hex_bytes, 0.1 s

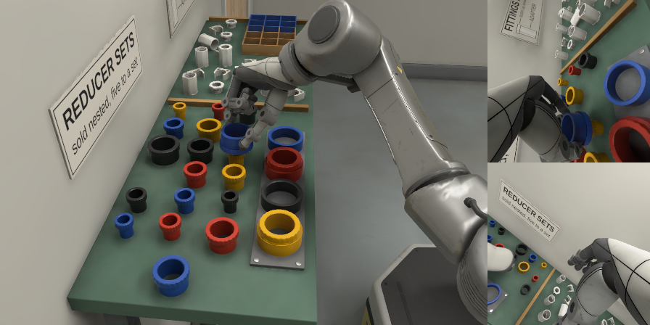R 88 154 784, 0 100 0, -100 0 2, 104, tips 9 -10 133, 25 112 135, 7 113 135, -11 113 131. L -12 403 608, -48 84 -26, 48 0 -88, 28, tips 14 -20 134, 16 -80 135, 7 -49 68, -11 -46 60. Camera 469, 0 61 79, 100 0 0

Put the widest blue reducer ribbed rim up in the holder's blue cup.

8008008008008008000008008008008008008008008008008008008008087F87EF8078327EAE0B800800800800800800800800800800800800
